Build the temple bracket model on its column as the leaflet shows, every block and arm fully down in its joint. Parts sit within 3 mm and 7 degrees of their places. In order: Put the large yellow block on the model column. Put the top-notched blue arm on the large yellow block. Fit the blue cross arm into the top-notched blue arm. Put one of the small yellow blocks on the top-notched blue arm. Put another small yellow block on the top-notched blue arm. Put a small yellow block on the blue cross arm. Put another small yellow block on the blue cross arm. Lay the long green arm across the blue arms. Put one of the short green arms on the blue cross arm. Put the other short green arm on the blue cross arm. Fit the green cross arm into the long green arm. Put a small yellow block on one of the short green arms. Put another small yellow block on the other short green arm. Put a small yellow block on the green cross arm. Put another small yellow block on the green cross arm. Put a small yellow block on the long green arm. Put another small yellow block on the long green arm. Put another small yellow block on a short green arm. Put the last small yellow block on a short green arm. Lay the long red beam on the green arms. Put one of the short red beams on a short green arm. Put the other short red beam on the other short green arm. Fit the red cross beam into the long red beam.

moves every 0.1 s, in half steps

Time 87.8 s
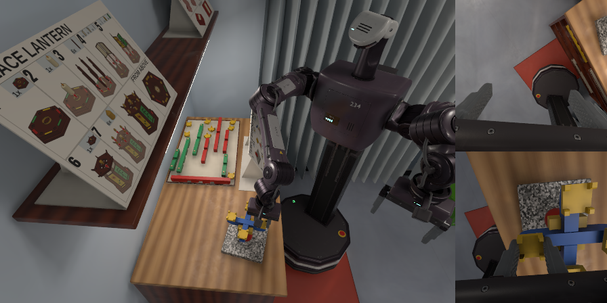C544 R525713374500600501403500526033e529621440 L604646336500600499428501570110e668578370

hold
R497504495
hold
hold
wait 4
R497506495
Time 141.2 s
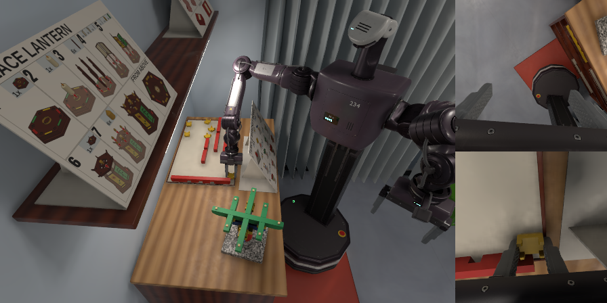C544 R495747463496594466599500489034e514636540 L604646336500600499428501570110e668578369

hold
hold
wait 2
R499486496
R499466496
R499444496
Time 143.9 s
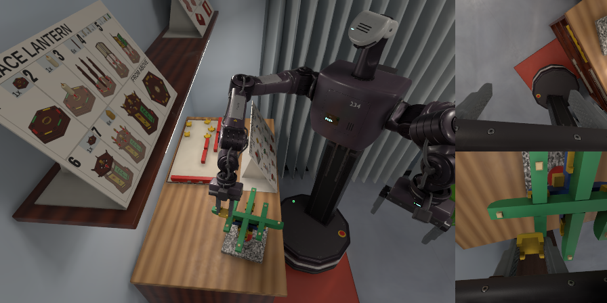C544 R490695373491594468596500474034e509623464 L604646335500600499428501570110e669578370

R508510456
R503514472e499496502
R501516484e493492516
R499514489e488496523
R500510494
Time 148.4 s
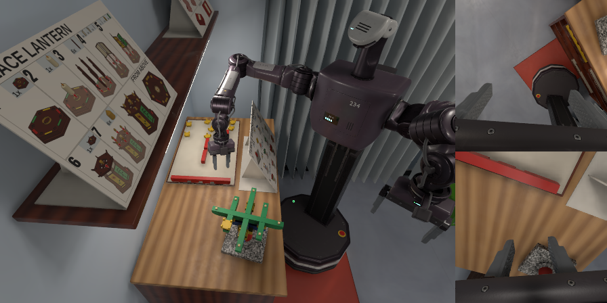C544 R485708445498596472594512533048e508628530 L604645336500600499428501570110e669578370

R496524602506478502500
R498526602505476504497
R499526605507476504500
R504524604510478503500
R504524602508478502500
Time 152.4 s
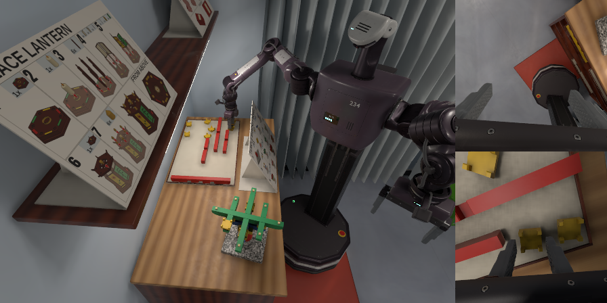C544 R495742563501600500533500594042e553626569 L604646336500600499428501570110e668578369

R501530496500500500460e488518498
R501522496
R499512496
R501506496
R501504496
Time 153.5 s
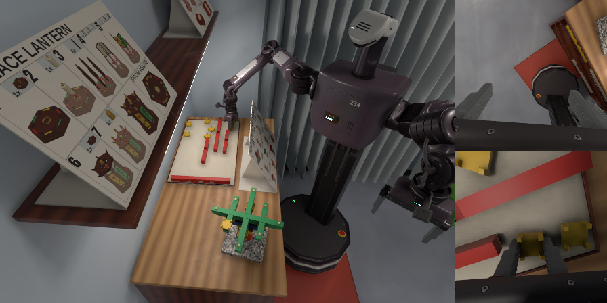C544 R495747563500600500533500594034e551628568 L604645336500600499428501570110e668578369

R501472496e496470499 L499474496e505458516
R501456496e498460499 L499460496e506448515
R503448497e500456500 L499450496e503444516
R502452494e500456500 L499454496e503446516
R501460496e496462499 L499462496e504450514
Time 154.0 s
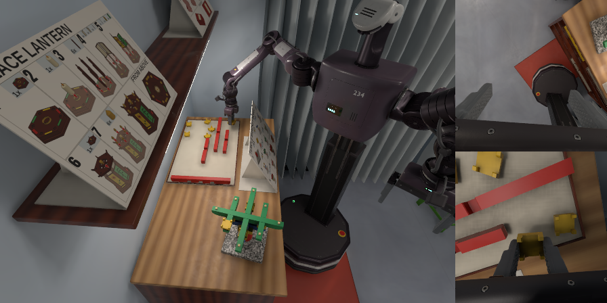C544 R496734563500600500533500594034e552617568 L604632336500600499428501570110e668567370

R499462496e496464499 L497464495e504450514
R499460496e496462499 L497462495e504450514
R499462496e496464499 L499466496e506450513
R501462496e496464499 L499466496e506450513
R501468496e494464498 L499468496e507452511
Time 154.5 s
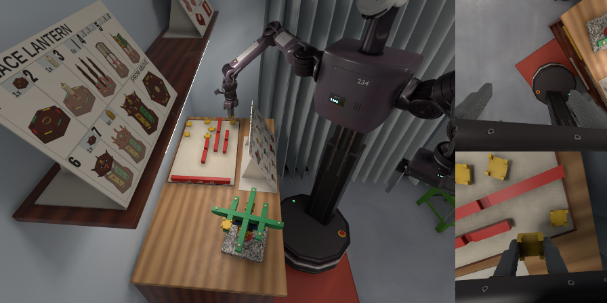C544 R495723563500600500533500594034e552606569 L604621336500600499428501570110e668556370

R501480496e490472497 L497480495e510460509
hold
hold
hold
hold
hold
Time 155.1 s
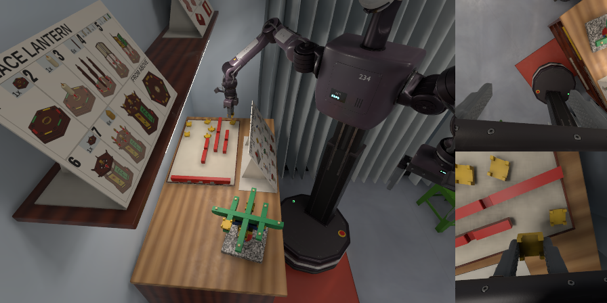C544 R495721563500600500533500594034e551602568 L604620336500600499428501570110e668552370

R501490484
R498480468
R494478441
R490480415
R489484400500498500500
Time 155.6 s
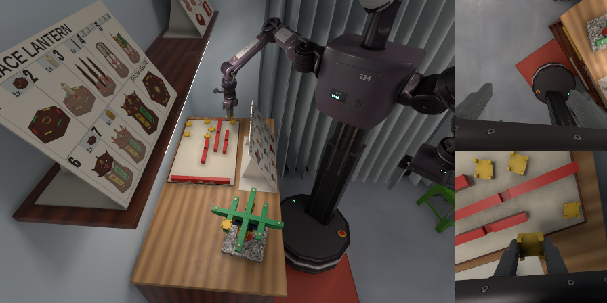C544 R494717552500600500533500594034e549602568 L604620336500600499428501570110e668552370

R489486393e470514488
R487486391e468516488
R487486391e460516481
R489486391501498498500e457512478
R488486389e454512474
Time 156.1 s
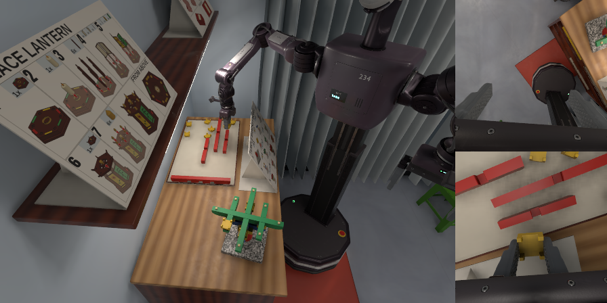C544 R491712523500600500532500595034e537606562 L604620336500600499428501570110e668552370

R488486389
R487486391500498500500
R489486391
R492486390
R495486391
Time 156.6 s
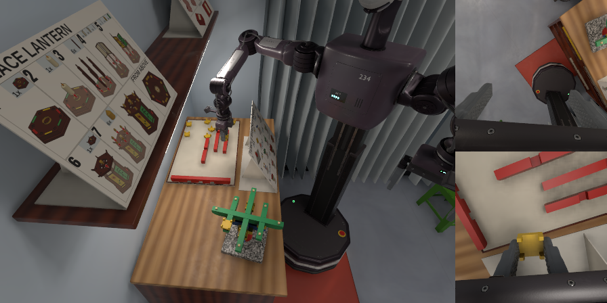C544 R487708493500600500531500595034e519609547 L604620336500600499428501570110e668552370

R498486390500498500500
R500486391
R502488391
R504488390500498500500e471494442
R506486391
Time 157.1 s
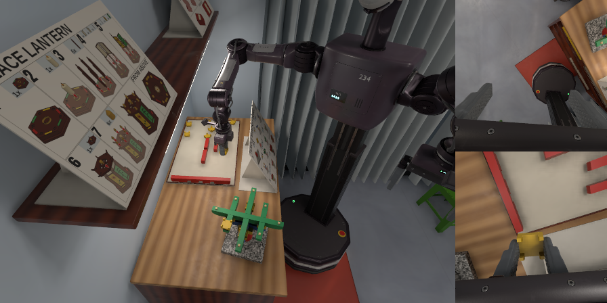C544 R488704463501600500530500595034e506610524 L604620336500600499428501570110e668552370

R506486391
R510486392
R514486391e487488431
R520486393498498499500e493470430 Le502490513
R526486395e503458427
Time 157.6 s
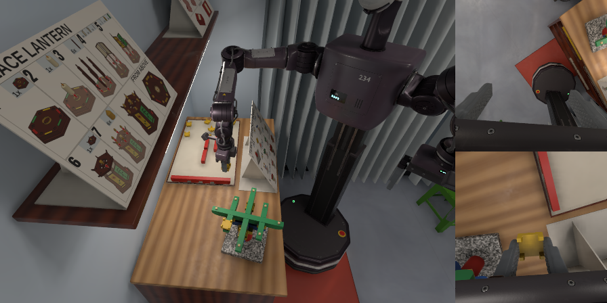C544 R492699433501600500529500596034e501608497 L604620336500600499428501570110e668552370

R532486397499498502500e506462430
R539488399e511470434
R545486401e517472436
R554486406
R565486416500498500500e521480448
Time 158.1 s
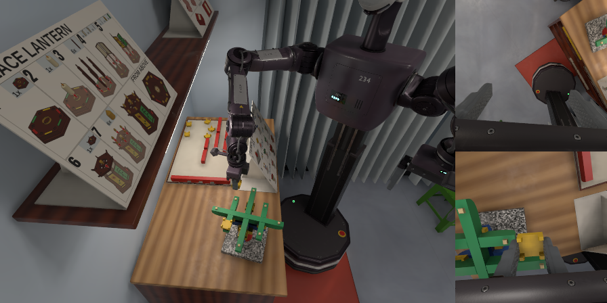C544 R504695406500600500528500596033e506601471 L604620335500600499428501570110e668553370

R575486425e519474460
R584488437e519478466
R582498449e514492477
R570506460501498498500
R549520472
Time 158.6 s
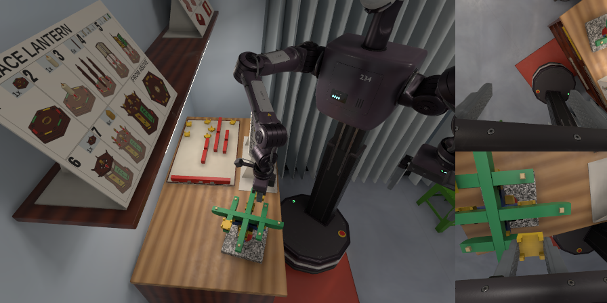C544 R526692391500600500527500596033e515599455 L604620336500600499428501570110e668552370

R527528481
R512526489
R504522493
R500518494
R499512496
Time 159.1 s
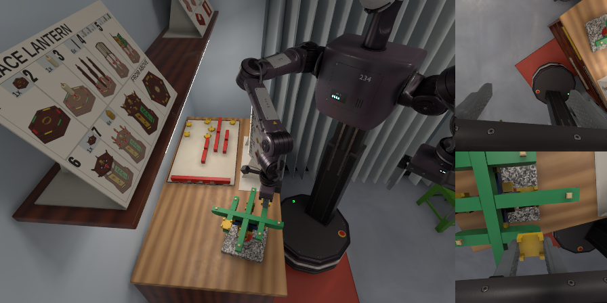C544 R530698389501600500526500596033e517602451 L603620336500600499428501570110e668552370

R499508496
hold
hold
hold
R497510495
R497516495501500503500
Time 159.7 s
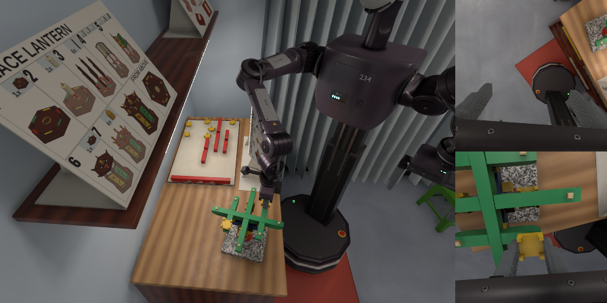C544 R530699389501600500526500596033e517603451 L604620336500600499428501570110e668552370

R499518496
R499516496
R499514496
R499512496
hold
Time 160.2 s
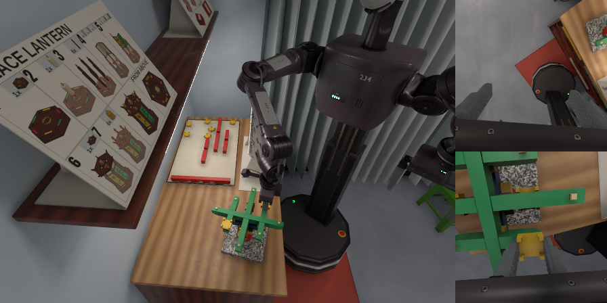C544 R529702389500600500526500596033e517605451 L604620336500600499428501570110e668552370

hold
hold
R499504496500500500517
hold
hold
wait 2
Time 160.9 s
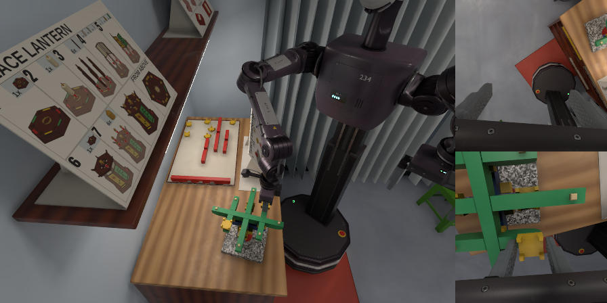C544 R530702389500600500526500596048e517605451 L604620336500600499428501570110e668552370

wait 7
R497506495
hold
hold
hold
R500488494
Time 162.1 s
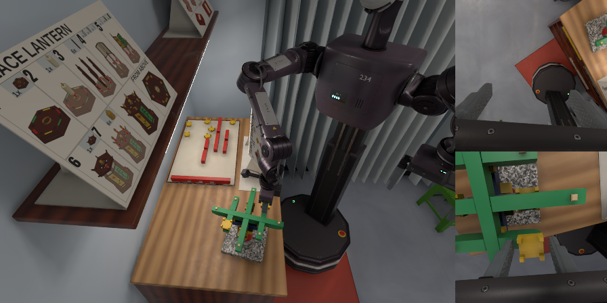C544 R529702389500600500526500596050e517605451 L604620336500600499428501570110e668552370

R497472495
R483468501500496500500
R467474506500492500500
R438492516502486501500
R413510528502482501497e464482560
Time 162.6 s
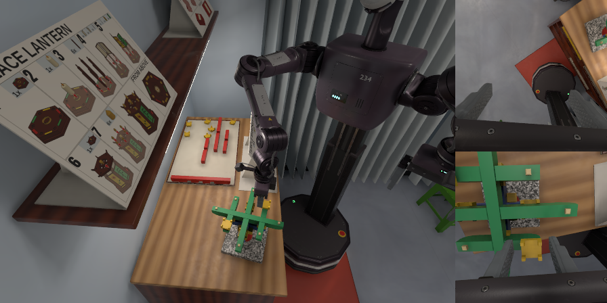C544 R522695391499600500520500598050e514600455 L604620336500600499428501570110e668552370

R405518540500480500500e461482569
R409518552500478500500
R417520561500478500500
R423520568500478500500
R430522574502478501500
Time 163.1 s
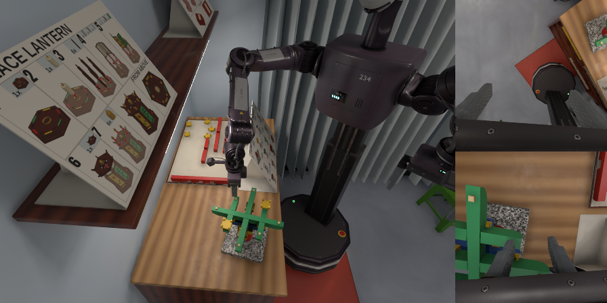C544 R498700407500600499499501600047e506599470 L603620336500600499428501570110e669552370

R437524578502480501500
R441524584500480500500
R446524588500478500500e479508603
R454526590500478500500e484516606
R461528593500478500500e491516611
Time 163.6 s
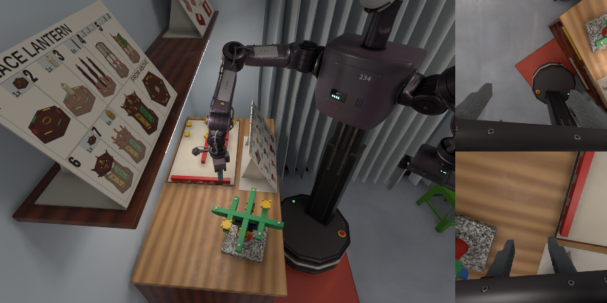C544 R482706432500600500479500598047e501601490 L604620336500600499428501570110e669552370

R465528596502478501500e499510607
R465526596502480501500e504516602
R465524594500480500500e511514602
R467528596502478501500e515514597
R469528595502478501500e518522592
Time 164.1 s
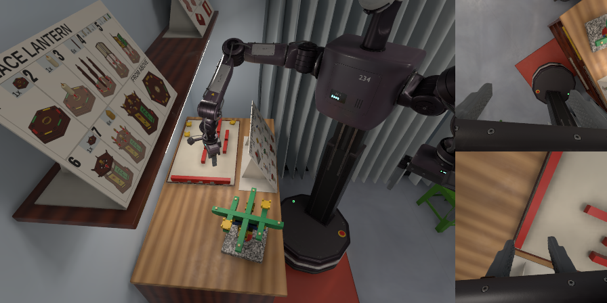C544 R473713460500600500458500591047e502606512 L604620336500600499428501570110e668552370

R469526595500478500500e524516588
R472528600500478500500
R477528598500478500500
R481526597502478501500
R484526600502480501497
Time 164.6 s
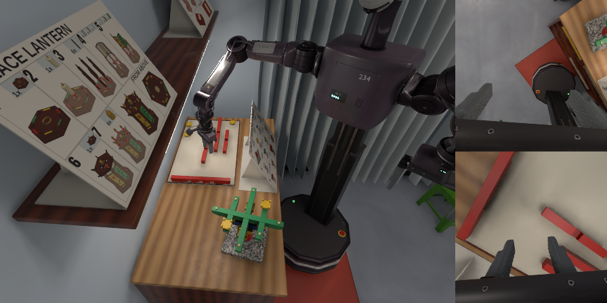C544 R466720488500600500440500580047e508609529 L604620336500600499428501570110e668552370

R484526600500480500500
R486526601500478500500
R488526601502478501500
R489526599500478500500
R487526599500478500500
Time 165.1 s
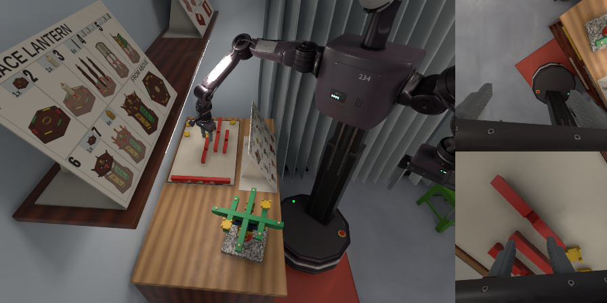C544 R462726517500600500425500566044e514611540 L604620336500600499428501570110e668552370

R487526599502480501500
R489524587502482501500
R491524573500484500500
R495522555500488500500e499516496
R497518535500494500500e499518496
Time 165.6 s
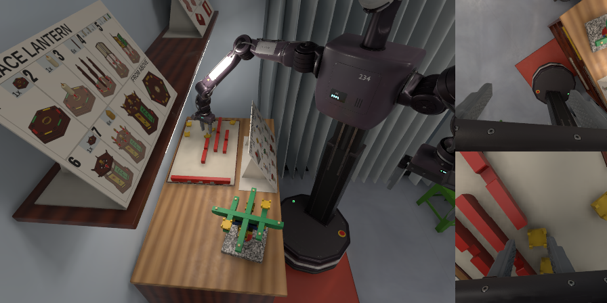C544 R459733540500600500415500552044e515613542 L604620336500600499428501570110e668552370

R500516519502498501500
R499514508
R501512503
R503508499500500500500
R503504497
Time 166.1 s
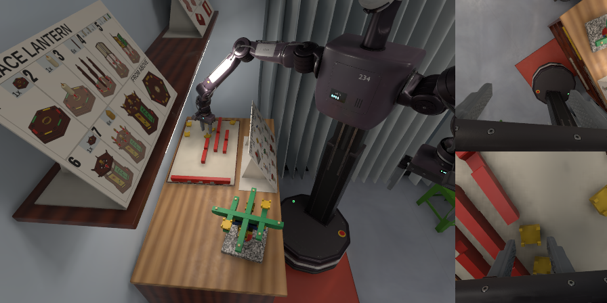C544 R458737544500600500414500551044e515615541 L604620336500600499428501570110e668552370

R503502497
hold
hold
R504510495
R504520495
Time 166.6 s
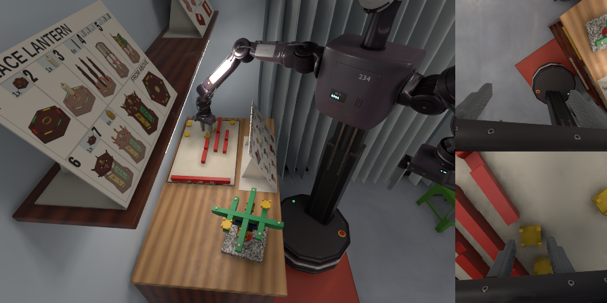C544 R459738544500600500414500551044e514615540 L604620336500600499428501570110e668552370

R501526496500502500500
R503530497
R504532495
R501528496500500500460
R501520496500500500460
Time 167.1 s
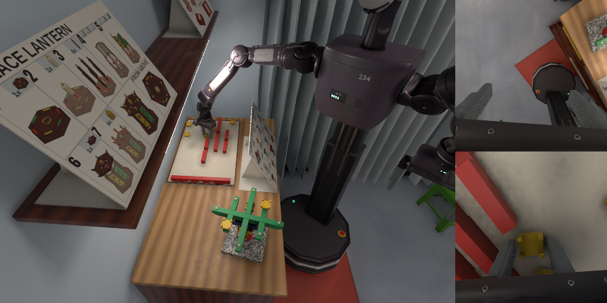C544 R459746544500600500414500552044e512620535 L604620336500600499428501570110e668552370

R501512496500500500460
R503504497500500500460
R501502496500500500490
R501502496500500500490
R501502496502500501490
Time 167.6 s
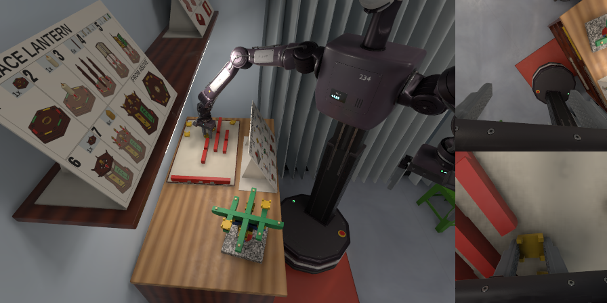C544 R459747544500600500414500552034e511621534 L604620336500600499428501570110e668552370

hold
hold
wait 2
R501484496
R501464496
R503440497
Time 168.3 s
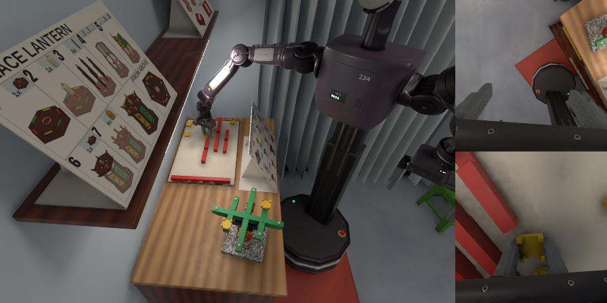C544 R458744544500600501414500552033e512618536 L603620336500600499428501570110e668552370

R506426489
R509436454500498500500
R515456416501496498500
R517470396501496498500
R514476393501496498500
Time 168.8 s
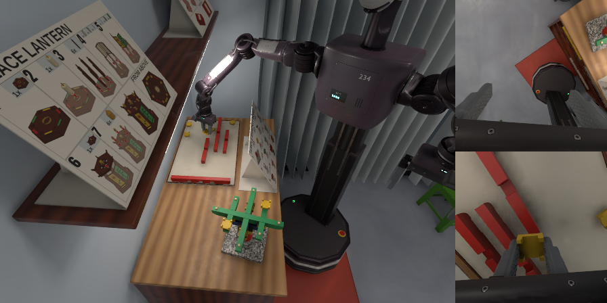C544 R461728529500600500413500550033e517612544 L604620336500600499428501570110e668552370

R515476396501494498500
R517476396501494498500
R516476398500496500500
R515476396500494500500
R515476396500494500500
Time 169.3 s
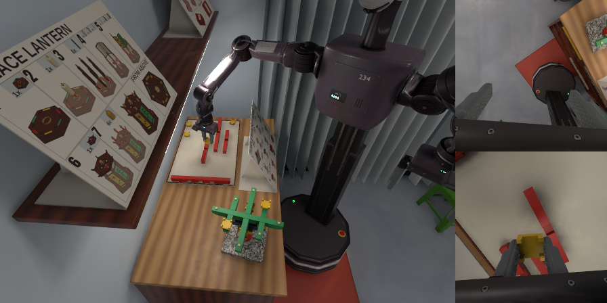C544 R465721501500600501411500545033e512612538 L604620336500600499428501570110e668552370

R513474395500496500500e482494471
R513476397501496498500e480492464
R515476396501494498500
R515476396500494500500
R514476397500494500500
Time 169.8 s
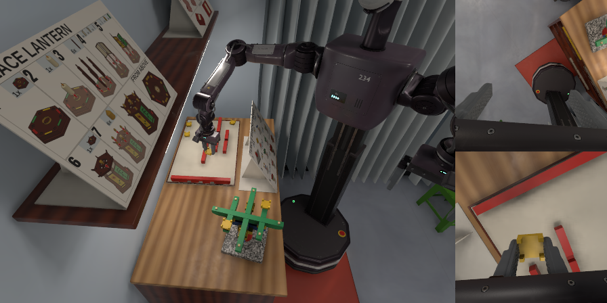C544 R469713472500600501408500540033e505611523 L604620335500600499428501570110e668552370

R514476397
R514476397500496500500
R513476397500494500500
R513476395500494500500
R515476396500494500500
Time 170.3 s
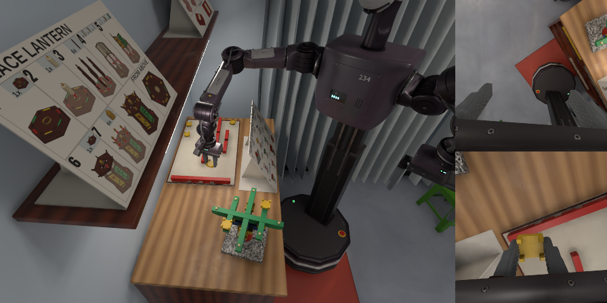C544 R473706444501600500407500536033e501611502 L604620336500600499428501570110e668552370

R514476397500494500500e497484438
R513476397e503470434
R513476395500496500500e508468429
R513476395500494500500e515472429
R513476397500494500500e520480431
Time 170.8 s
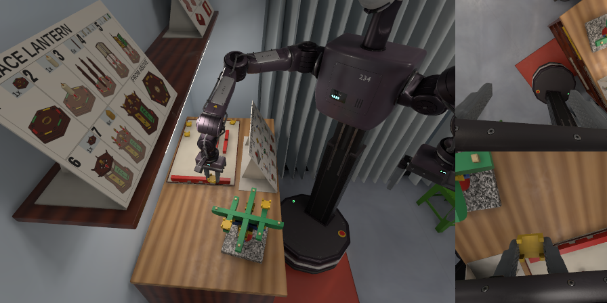C544 R478698416501600500405501531033e504606475 L604620336500600499428501570110e669552370

R511478396499494502500
R510482398
R508492406500496500500
R504504417500496500500
R499516439499498502500e536512453
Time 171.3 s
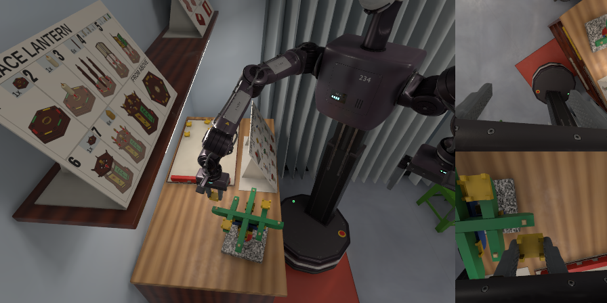C544 R481694390501600500404501527033e520608447 L604620336500600499428501570110e668552370

R495524458e521504480
R491526476e501500498
R492524487e488500511
R492518491e480498517
R492514491
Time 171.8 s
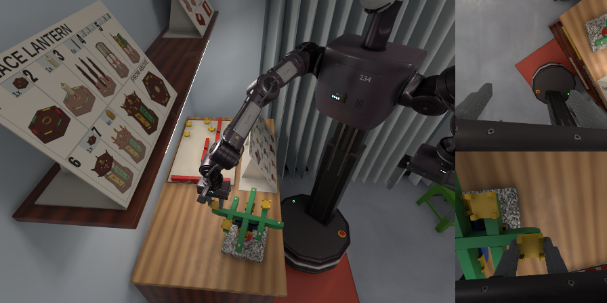C544 R482699386500600499404500526033e526613441 L603619336500600499428501570110e668552370

R493510489
hold
hold
hold
R492512491
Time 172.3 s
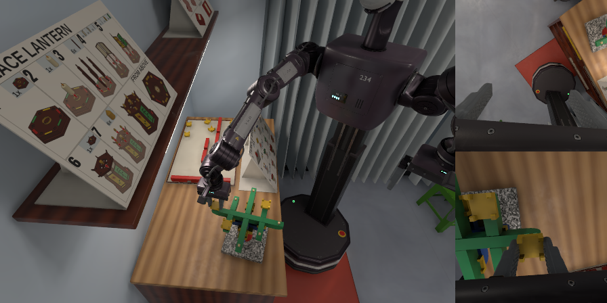C544 R482699386500600499404500526033e527613441 L604620336500600499428501570110e669552370

R492518491
R495520490503500499500
R493516489
R493514489
R493514489
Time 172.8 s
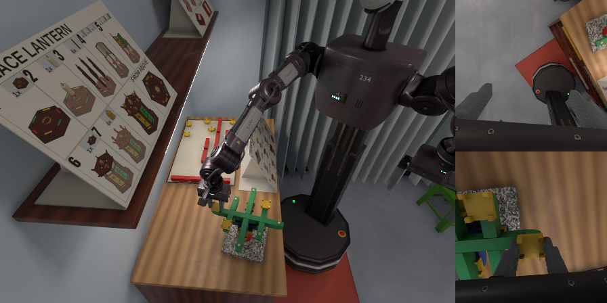C544 R482702386500600500404500526033e528616440 L604620336500600499428501570110e668552370

hold
hold
hold
hold
R491506489500500500517
hold
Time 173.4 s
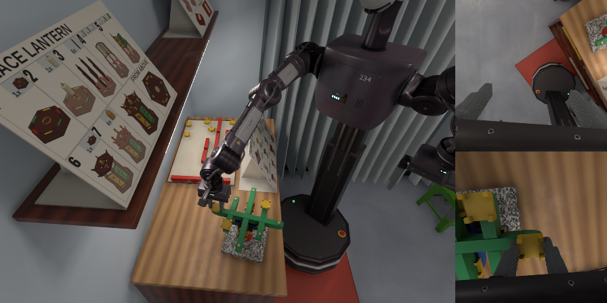C544 R482703386500600500404500526033e528616440 L604620336500600499428501570110e668552370

hold
hold
hold
R493506489
hold
hold
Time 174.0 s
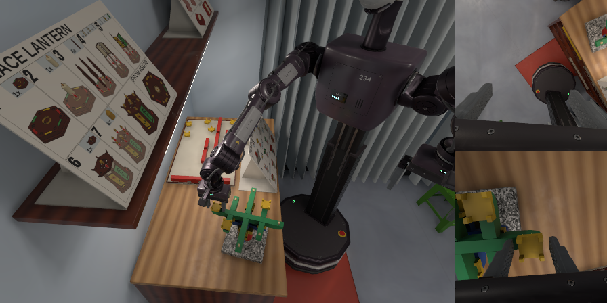C544 R482703386500600500403500526050e528616440 L604620336500600499428501570110e668552370

hold
hold
R493492489
R492476491500502500500
R493468502500506500500
R493472521500510500497
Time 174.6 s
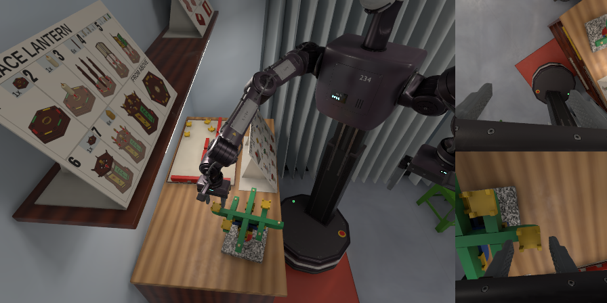C544 R482697388500600499404500529050e524611443 L604620335500600499428501570110e669552370

R491486552501520498500
R490502581501528498500
R490514596501534498500
R489520599501534498500
R491524598503534499500
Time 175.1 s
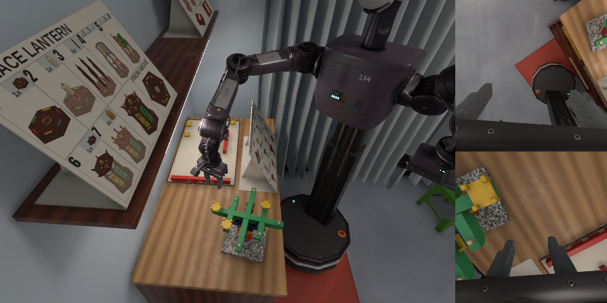C544 R479698413500600499417500556047e505606471 L603619336500600499428501570110e669552370

R492526596503534499500
R492528596501534498500
R491528598501534498500
R489528599502536501500
R489528599502534501500
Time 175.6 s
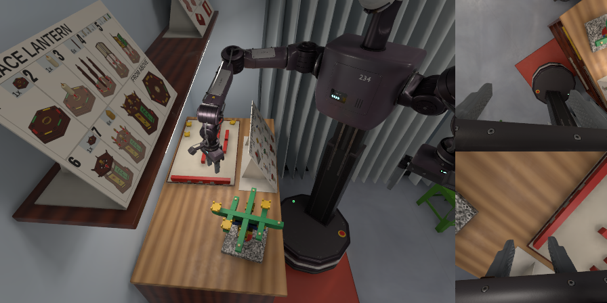C544 R476704441499600499440500580047e501608499 L604620336500600499428501570110e669552370

R489528597501534498500
R489526597501534498500
R489526597500534500500
R489526597502534501500
R491526598503534499500
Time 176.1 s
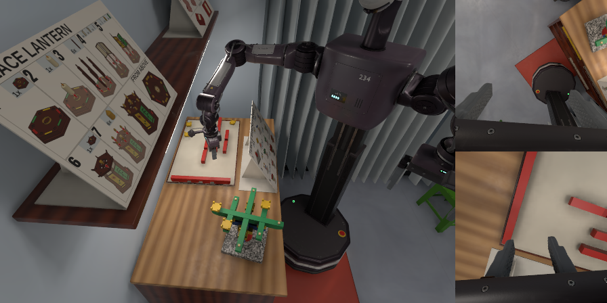C544 R473711470500600500470500595047e505611522 L604620336500600499428501570110e668552370

R489526597500534500497
R489526599500536500500
R489526597500536500500
R489526597502534501500
R489526597502534501500
